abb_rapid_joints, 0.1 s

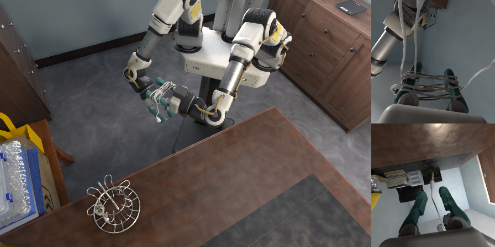R joints -9 32 -32 122 -89 -73 34, 468 -153 269, 43 75 -50, -87 50 0, 24. L joints -31 46 -18 77 -70 -93 59, 501 -173 443, -17 -98 9, 98 -17 0, 43. Torso joints 708. Camera 940 8 948, -56 -10 -82, -26 96 6
T_ROB_R: MoveAbsJ [-9.2,32.1,-32.0,122.0,-88.6,-73.0,34.1], vmax, fine, tool0;
T_ROB_R: g_MoveTo 24.0;
T_ROB_L: MoveAbsJ [-30.9,46.3,-18.2,77.4,-70.4,-92.7,58.9], vmax, fine, tool0;
T_ROB_L: g_MoveTo 43.1;
Set_torso [707.9];

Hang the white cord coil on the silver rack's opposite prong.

T_ROB_R: MoveAbsJ [-9.3,31.2,-32.4,121.8,-89.4,-73.0,35.2], vmax, fine, tool0;
T_ROB_L: MoveAbsJ [-30.9,46.3,-18.2,77.3,-70.4,-92.6,58.9], vmax, fine, tool0;
